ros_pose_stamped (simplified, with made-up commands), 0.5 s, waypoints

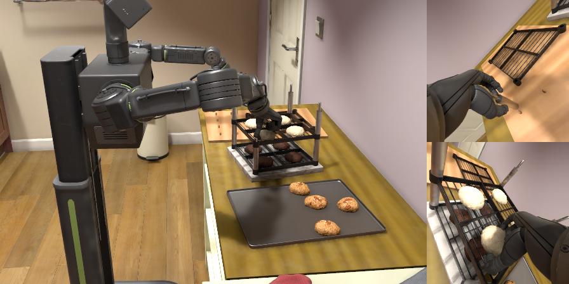R 493 8 980, 0 -1 -100, 74 67 -1, 35, tips 13 7 95, 13 71 95, 6 37 56, -9 35 49, -18 34 44. L 426 521 942, 0 0 -100, -100 2 0, 26, tips 13 -20 104, 20 -59 105, 5 -59 105, -8 -33 55, -18 -33 50. Camera 319 -1362 1551, 0 92 -39, 100 -1 -1
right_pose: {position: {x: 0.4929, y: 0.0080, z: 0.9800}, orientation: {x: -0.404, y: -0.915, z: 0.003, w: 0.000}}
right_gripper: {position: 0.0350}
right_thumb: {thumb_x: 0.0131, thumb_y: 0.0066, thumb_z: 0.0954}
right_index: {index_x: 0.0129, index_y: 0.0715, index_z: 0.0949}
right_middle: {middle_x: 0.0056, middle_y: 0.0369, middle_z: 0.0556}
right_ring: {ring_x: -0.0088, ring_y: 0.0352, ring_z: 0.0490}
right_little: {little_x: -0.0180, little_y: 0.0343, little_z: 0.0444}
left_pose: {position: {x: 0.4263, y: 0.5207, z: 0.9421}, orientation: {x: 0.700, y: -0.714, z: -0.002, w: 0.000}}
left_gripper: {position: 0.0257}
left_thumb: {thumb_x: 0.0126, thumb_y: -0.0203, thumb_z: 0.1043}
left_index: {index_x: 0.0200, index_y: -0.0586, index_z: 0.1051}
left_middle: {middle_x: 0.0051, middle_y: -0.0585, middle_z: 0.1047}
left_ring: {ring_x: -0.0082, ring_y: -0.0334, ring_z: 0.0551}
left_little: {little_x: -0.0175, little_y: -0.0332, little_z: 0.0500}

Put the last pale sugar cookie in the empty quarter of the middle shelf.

right_pose: {position: {x: 0.4934, y: 0.0084, z: 0.9855}, orientation: {x: -0.404, y: -0.915, z: 0.003, w: 0.000}}
right_gripper: {position: 0.0387}
right_thumb: {thumb_x: 0.0130, thumb_y: 0.0049, thumb_z: 0.0984}
right_index: {index_x: 0.0128, index_y: 0.0751, index_z: 0.0992}
right_middle: {middle_x: 0.0056, middle_y: 0.0368, middle_z: 0.0560}
right_ring: {ring_x: -0.0090, ring_y: 0.0354, ring_z: 0.0487}
right_little: {little_x: -0.0176, little_y: 0.0344, little_z: 0.0445}
left_pose: {position: {x: 0.4267, y: 0.5212, z: 0.9398}, orientation: {x: 0.700, y: -0.714, z: -0.002, w: 0.000}}
left_gripper: {position: 0.0099}
left_thumb: {thumb_x: 0.0127, thumb_y: -0.0286, thumb_z: 0.1044}
left_index: {index_x: 0.0200, index_y: -0.0509, index_z: 0.1051}
left_middle: {middle_x: 0.0052, middle_y: -0.0492, middle_z: 0.1048}
left_ring: {ring_x: -0.0082, ring_y: -0.0333, ring_z: 0.0552}
left_little: {little_x: -0.0181, little_y: -0.0333, little_z: 0.0492}
